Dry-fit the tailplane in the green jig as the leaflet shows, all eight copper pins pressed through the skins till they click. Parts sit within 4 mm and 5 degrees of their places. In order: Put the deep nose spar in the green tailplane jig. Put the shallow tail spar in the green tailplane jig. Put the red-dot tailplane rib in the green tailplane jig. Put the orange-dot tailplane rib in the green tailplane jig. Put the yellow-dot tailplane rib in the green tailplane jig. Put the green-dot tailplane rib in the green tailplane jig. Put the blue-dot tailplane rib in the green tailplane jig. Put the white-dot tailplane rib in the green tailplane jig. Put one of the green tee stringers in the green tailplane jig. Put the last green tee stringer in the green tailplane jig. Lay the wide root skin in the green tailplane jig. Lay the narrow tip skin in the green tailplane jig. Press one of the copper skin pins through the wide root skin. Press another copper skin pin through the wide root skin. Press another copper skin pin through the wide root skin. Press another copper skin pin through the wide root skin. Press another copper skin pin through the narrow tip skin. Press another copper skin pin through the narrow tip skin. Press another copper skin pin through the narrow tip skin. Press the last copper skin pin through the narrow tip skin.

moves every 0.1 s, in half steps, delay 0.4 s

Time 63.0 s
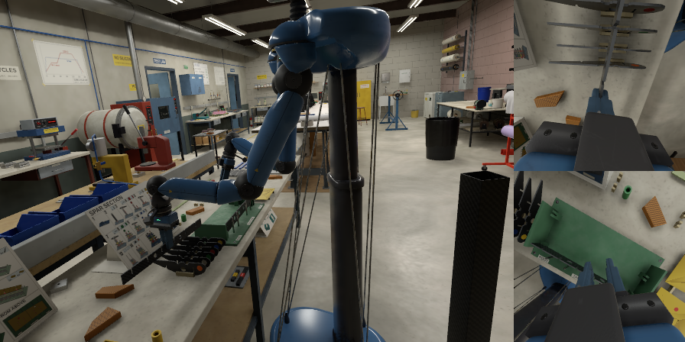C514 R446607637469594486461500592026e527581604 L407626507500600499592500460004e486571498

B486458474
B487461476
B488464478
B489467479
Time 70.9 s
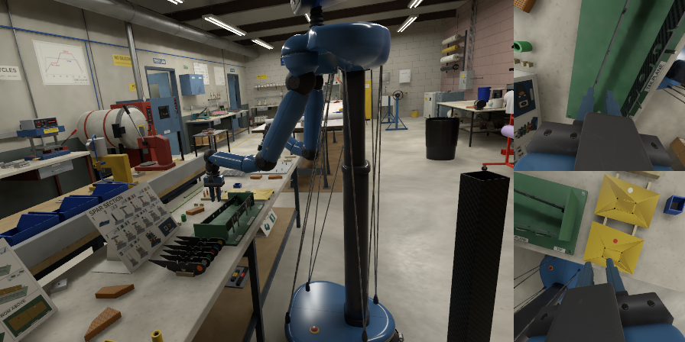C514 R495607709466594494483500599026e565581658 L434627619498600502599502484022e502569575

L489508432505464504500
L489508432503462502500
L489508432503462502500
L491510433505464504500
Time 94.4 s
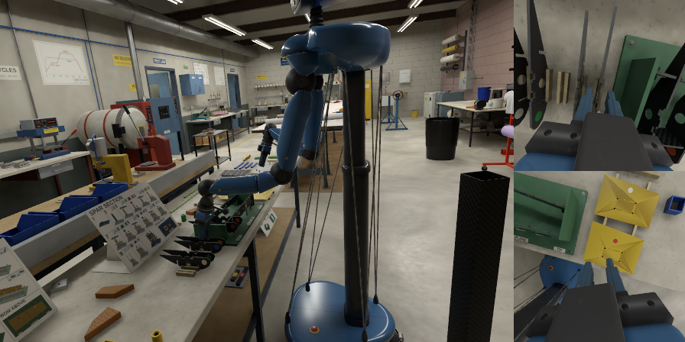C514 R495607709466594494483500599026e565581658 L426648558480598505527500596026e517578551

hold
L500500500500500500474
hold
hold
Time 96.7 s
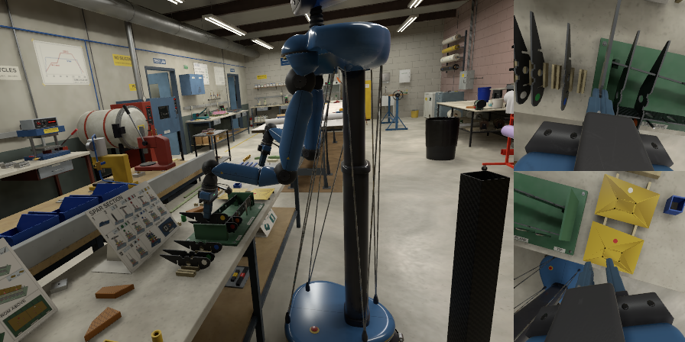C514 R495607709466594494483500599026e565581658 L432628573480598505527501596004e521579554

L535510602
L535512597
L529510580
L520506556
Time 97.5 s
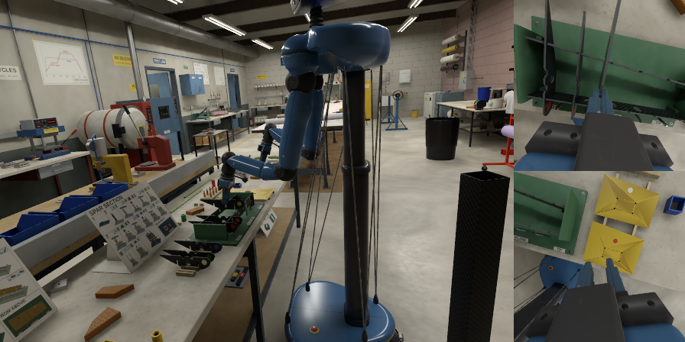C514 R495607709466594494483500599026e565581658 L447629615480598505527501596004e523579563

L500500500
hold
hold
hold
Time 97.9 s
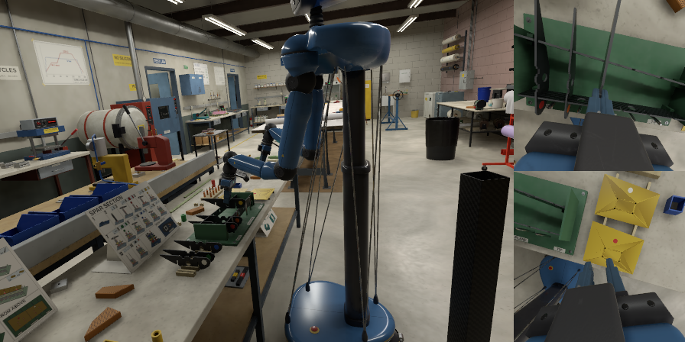C514 R495607709466594494483500599026e565581658 L448629618480598505527500596004e522578565

L500502500
L500508500
L500518500
L500526500
L500532500
L500534500
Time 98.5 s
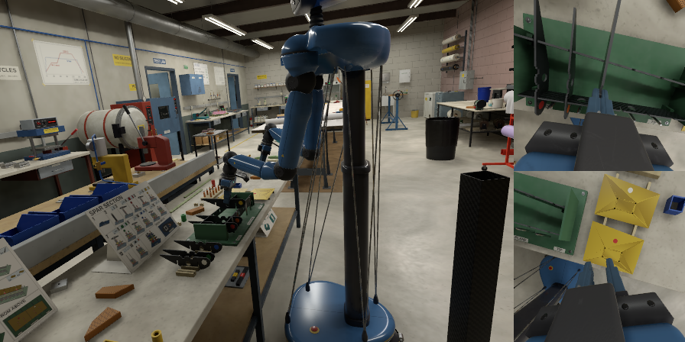C514 R495607709466594494483500599026e565581658 L448630618480598505527500596004e522578565

L500530500
L500526500
L500522500
L500520500
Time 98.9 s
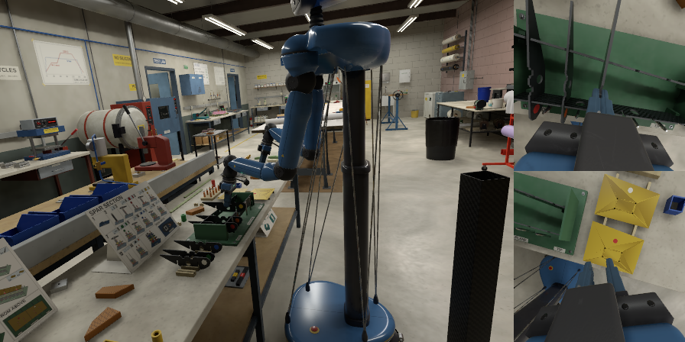C514 R495607709466594494483500599026e565581658 L448635618480598505527500596004e522578565

L500520503
L500518503
L500512503
L499508502
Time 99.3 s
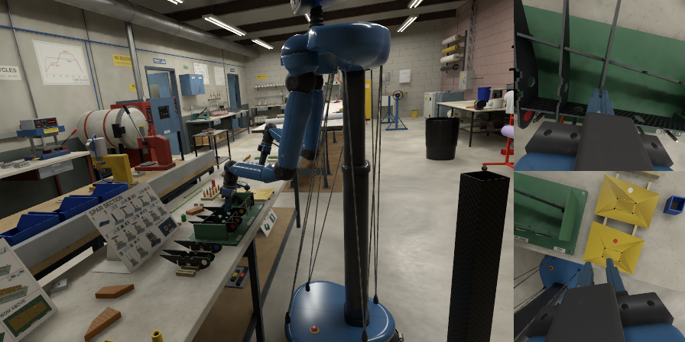C514 R495607709466594494483500599026e565581658 L448641618480598505527501596004e522578565

hold
hold
hold
hold
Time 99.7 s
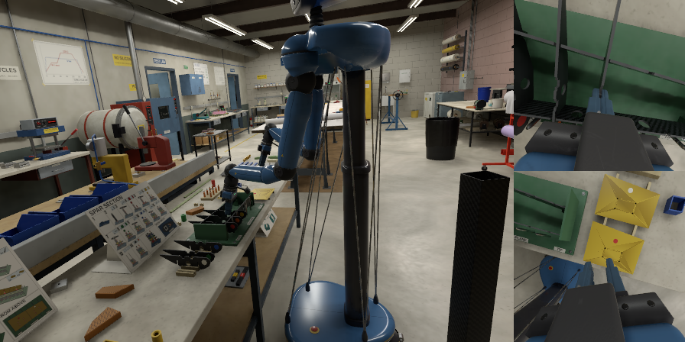C514 R495607709466594494483500599026e565581658 L448646618480598505527500596004e522578565

hold
L500500500
hold
hold
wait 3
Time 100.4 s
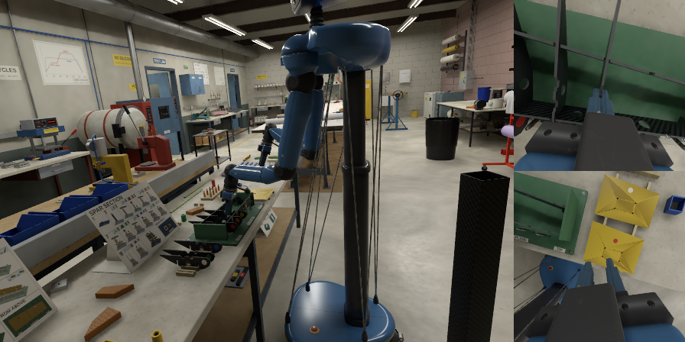C514 R495607709466594494483500599026e565581658 L448646618480598505527500596004e522578565

hold
hold
L500500500500500500522
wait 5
L500498500
L500494500
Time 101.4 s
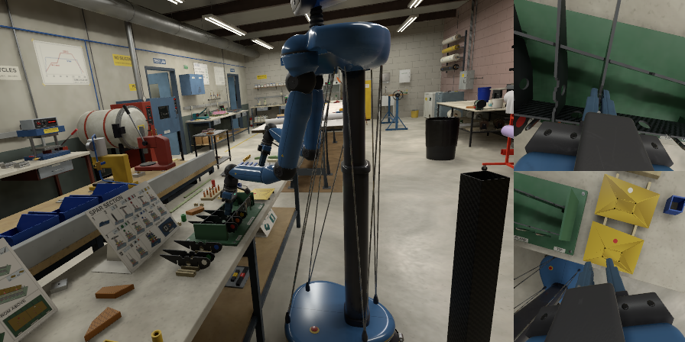C514 R495607709466594494483500599026e565581658 L448646618480598505527500596016e522578565

L500486500
L500468497
L497452490
L490452470
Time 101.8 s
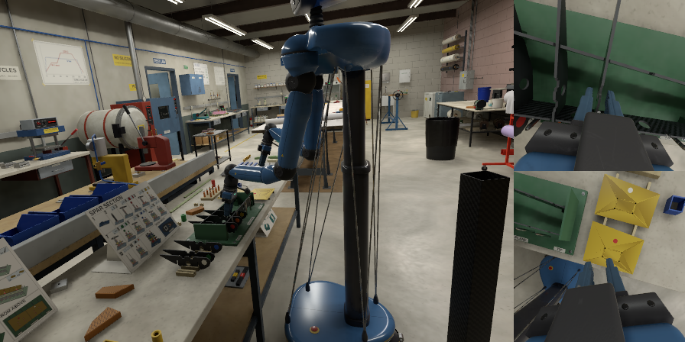C514 R495607709466594494483500599026e565581658 L448645618480598505527500596026e522578565

L483460447
L474478422
L469492406
L468500400
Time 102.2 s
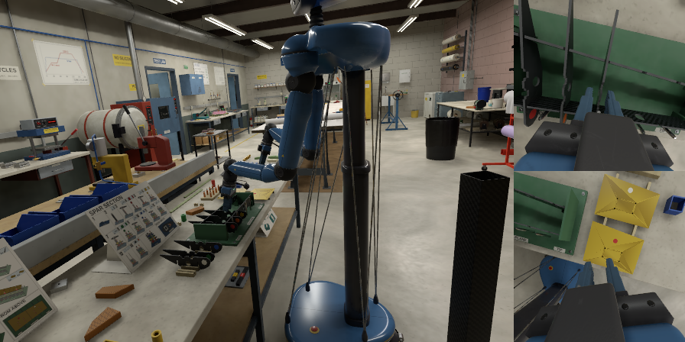C514 R495607709466594494483500599026e565581658 L447638616480598505527500596026e522578564

L466500399
L466500399
L468500400
L468500400
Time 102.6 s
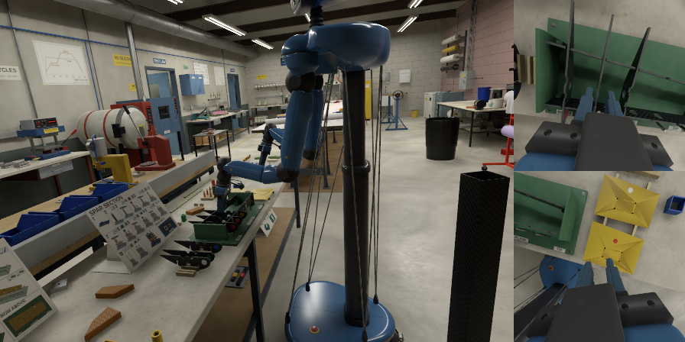C514 R495607709466594494483500599026e565581658 L442633598480598506527500596026e524579559

L466500399
L466500399
L466502399
L466504399
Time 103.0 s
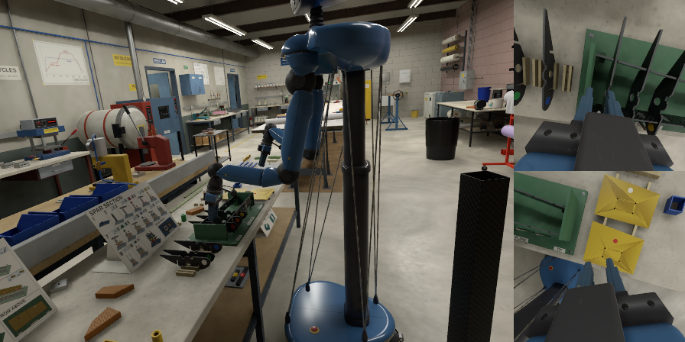C514 R495607709466594494483500599026e565581658 L434634576481598506527500596026e524580555

L468508400
L469508409
L473506419
L481504443
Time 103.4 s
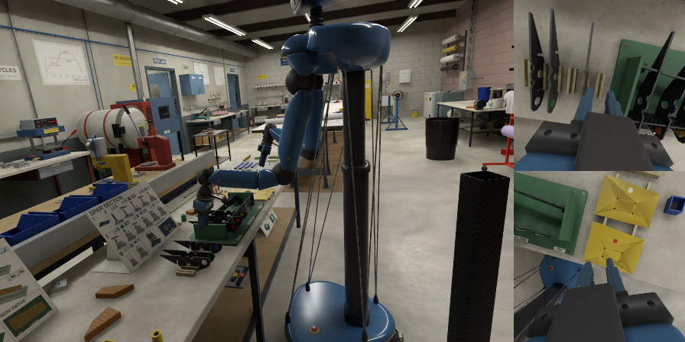C514 R495607709466594494483500599026e565581658 L427634554481598506527500596026e519579551

L488502466
L494500485
hold
hold
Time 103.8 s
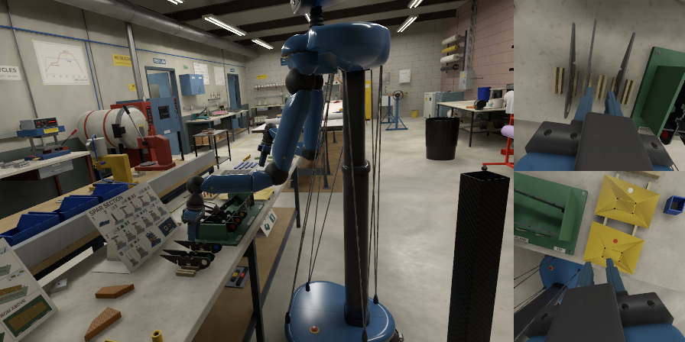C514 R495607709466594494483500599026e565581658 L420636535480598506527500596026e511576546

hold
hold
L499512494
L499528492
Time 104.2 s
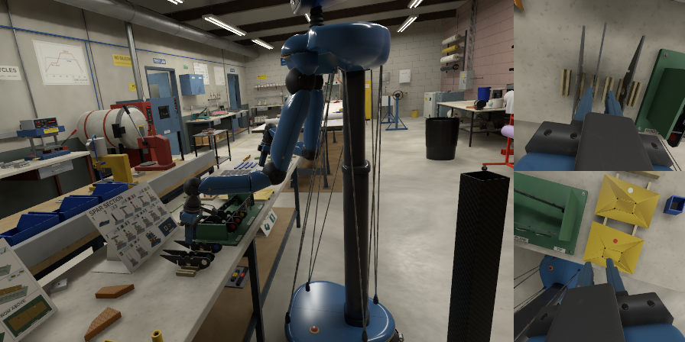C514 R495607709466594494483500599026e565581658 L419636532480598505527500596026e509576544

L498544489
L496554489502500501500
L496550492
L500540497
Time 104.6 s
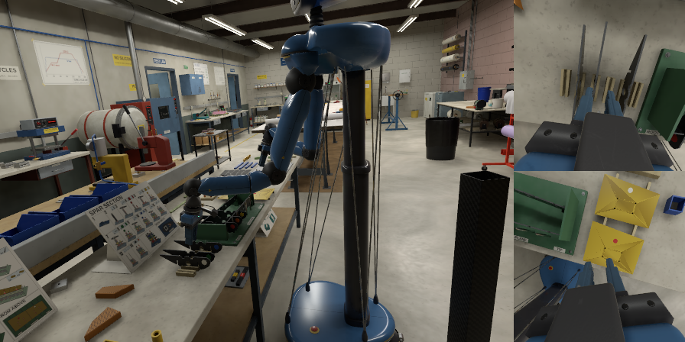C514 R495607709466594494483500599026e565581658 L419638531480598505527500596026e509575544

L502526501
L500512500
L500504500
hold
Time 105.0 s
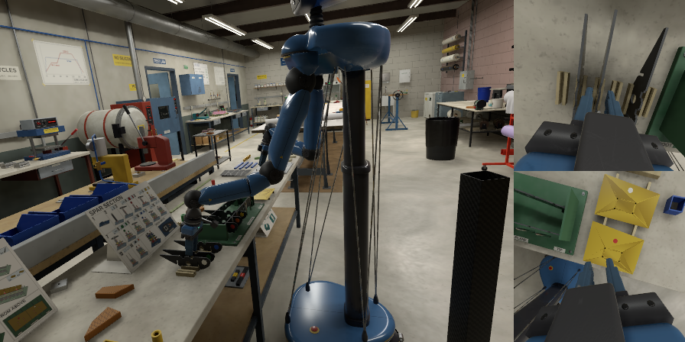C514 R495607709466594494483500599026e565581658 L418649529480598506527499596026e507574543

hold
L500498500500500500474
hold
hold
hold
